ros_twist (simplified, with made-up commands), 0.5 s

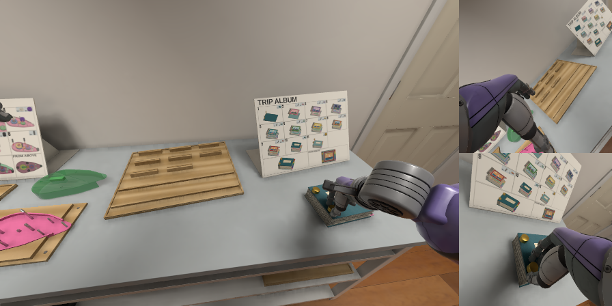R 502 -230 63, 0 0 -100, 96 -29 0, 19, tips 15 29 125, 24 64 126, 6 64 125, -11 43 56. L 290 380 362, 0 0 -100, -100 0 0, 96, tips 15 12 123, 21 -106 124, 4 -106 125, -13 -107 122. Base. Head 9 36. Camera 188 14 452, 79 13 -59, 16 -99 0

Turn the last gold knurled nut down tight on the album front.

right_twist: {linear: {x: 0.000, y: -0.001, z: 0.000}, angular: {x: 0.00, y: 0.01, z: 1.61}}
right_gripper: {position: 0.025}
right_thumb: {thumb_x: 0.000, thumb_y: -0.002, thumb_z: 0.000}
right_index: {index_x: -0.002, index_y: 0.004, index_z: 0.000}
right_middle: {middle_x: 0.000, middle_y: 0.004, middle_z: 0.000}
right_ring: {ring_x: 0.000, ring_y: -0.002, ring_z: 0.014}
left_twist: {linear: {x: 0.000, y: 0.000, z: 0.000}, angular: {x: 0.00, y: 0.00, z: 0.00}}
left_gripper: {position: 0.096}
left_thumb: {thumb_x: 0.000, thumb_y: 0.000, thumb_z: 0.000}
left_index: {index_x: 0.000, index_y: 0.000, index_z: 0.000}
left_middle: {middle_x: 0.000, middle_y: 0.000, middle_z: 0.000}
left_ring: {ring_x: 0.000, ring_y: 0.000, ring_z: 0.000}
cmd_vel: {linear: {x: 0.000, y: 0.000}, angular: {z: 0.000}}
head: {pan: 0.00, tilt: 0.00}
